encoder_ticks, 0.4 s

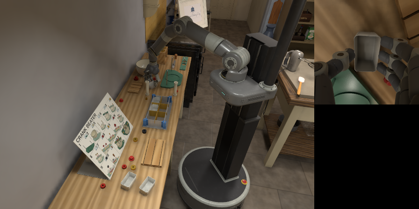R joints 62 69 -5 70 -4 46 -19, 347 -607 48, 2 -2 -100, 46 -89 3, 44, tips 0 -34 176, 30 33 178, 0 33 178, -30 33 178. Torso joints 931. Base. Camera 847 910 1036, -27 -75 -61, -94 33 1
2748,2838,1987,2842,2006,2570,1832,44,0,-34,176,30,33,178,0,33,178,-30,33,178,931,0,0,2048

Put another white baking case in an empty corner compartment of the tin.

2742,2750,1978,2889,1992,2620,1817,29,0,-26,174,30,28,177,0,28,177,-30,28,177,931,0,0,2048
